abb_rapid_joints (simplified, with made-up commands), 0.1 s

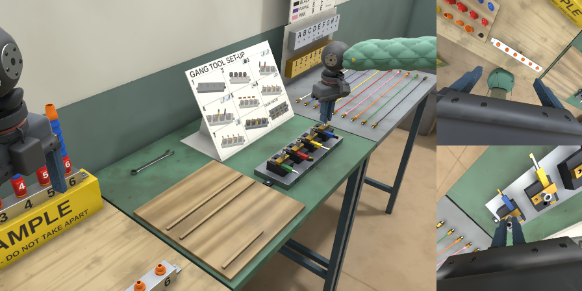R joints 50 106 -64 92 -81 77 -151, 472 -914 956, 0 0 -100, 65 76 0, 12. L joints 107 28 -88 98 -74 98 -109, 744 5 1207, 0 0 -100, 0 -100 0, 110. Torso joints 642. Camera 350 268 1559, 33 -78 -53, -92 -40 0
T_ROB_R: MoveAbsJ [50.5,105.6,-63.9,92.4,-80.9,77.0,-151.2], v10, fine, tool0;
T_ROB_R: g_MoveTo 12.2;
T_ROB_L: MoveAbsJ [107.4,28.3,-87.8,97.9,-73.5,97.8,-108.8], v10, fine, tool0;
T_ROB_L: g_MoveTo 110.0;
Set_torso [641.5];

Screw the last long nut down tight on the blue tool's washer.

T_ROB_R: MoveAbsJ [50.3,105.5,-64.3,92.4,-80.9,76.4,-151.2], v40, fine, tool0;
T_ROB_R: g_MoveTo 9.1;
